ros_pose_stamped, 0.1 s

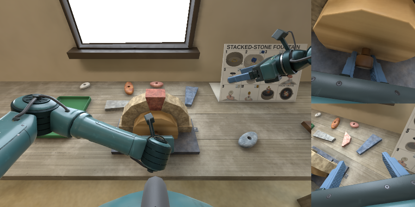R 563 -307 245, 60 49 -64, 63 -77 0, 84. L 421 0 48, 69 1 -73, 1 -100 0, 29. Base. Head 0 42. Camera 113 0 510, 74 0 -67, 0 -100 0
right_pose: {position: {x: 0.5627, y: -0.3070, z: 0.2449}, orientation: {x: -0.851, y: -0.306, z: -0.402, w: 0.142}}
right_gripper: {position: 0.0837}
left_pose: {position: {x: 0.4209, y: -0.0002, z: 0.0481}, orientation: {x: -0.930, y: -0.004, z: -0.369, w: 0.002}}
left_gripper: {position: 0.0288}
base: {forward: 0.0000, left: 0.0000, turn_left: 0.000}
head: {pan: -0.002, tilt: 0.734}

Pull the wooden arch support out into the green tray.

right_pose: {position: {x: 0.5625, y: -0.3072, z: 0.2447}, orientation: {x: -0.851, y: -0.306, z: -0.402, w: 0.142}}
left_pose: {position: {x: 0.4029, y: -0.0002, z: 0.0481}, orientation: {x: -0.929, y: -0.004, z: -0.369, w: 0.001}}
left_gripper: {position: 0.0010}
base: {forward: 0.0001, left: 0.0001, turn_left: 0.000}
head: {pan: -0.005, tilt: 0.733}
